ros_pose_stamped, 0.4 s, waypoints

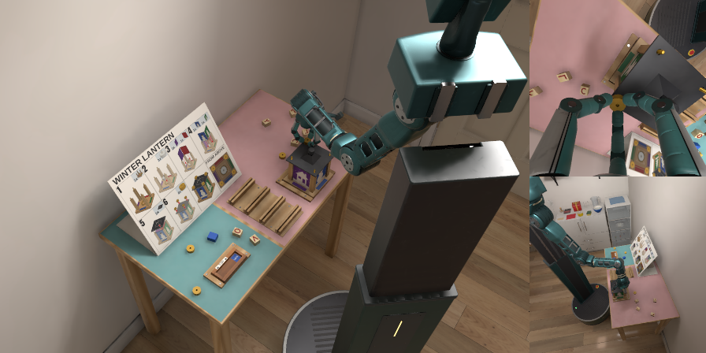R 501 143 139, 2 2 -100, -79 61 0, 19, tips 0 -18 152, 15 9 151, -16 9 151. Base. Camera -717 431 1469, 62 -7 -78, -10 -99 1
pose: {position: {x: 0.5008, y: 0.1434, z: 0.1387}, orientation: {x: -0.439, y: 0.898, z: 0.004, w: 0.012}}
gripper: {position: 0.0194}
thumb: {thumb_x: 0.0000, thumb_y: -0.0181, thumb_z: 0.1517}
index: {index_x: 0.0152, index_y: 0.0088, index_z: 0.1512}
middle: {middle_x: -0.0159, middle_y: 0.0092, middle_z: 0.1514}
base: {forward: 0.0000, left: 0.0000, turn_left: 0.000}

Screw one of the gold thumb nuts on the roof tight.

pose: {position: {x: 0.5009, y: 0.1447, z: 0.1396}, orientation: {x: 0.008, y: 1.000, z: 0.006, w: 0.011}}
gripper: {position: 0.0043}
thumb: {thumb_x: 0.0000, thumb_y: -0.0071, thumb_z: 0.1467}
index: {index_x: 0.0022, index_y: 0.0008, index_z: 0.1442}
middle: {middle_x: -0.0018, middle_y: 0.0011, middle_z: 0.1433}
